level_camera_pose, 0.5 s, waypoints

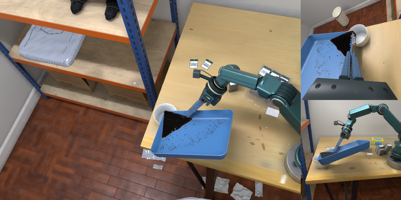R -14 1107 509, -62 74 -25, 29 51 81, 3. Camera 1220, -13 88 46, 99 14 0
R497777377438574475529551581003

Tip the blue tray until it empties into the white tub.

R496776376438573472534557574000
